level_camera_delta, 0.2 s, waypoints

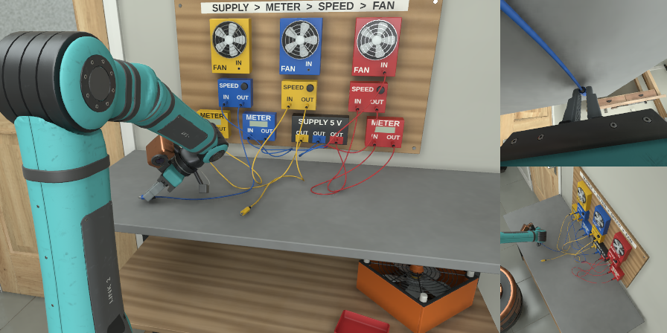R -280 475 987, -75 66 3, -4 -1 -100, 11. Camera 499, -1 37 93, 100 2 0

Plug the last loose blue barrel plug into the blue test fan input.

R570420530501530500489
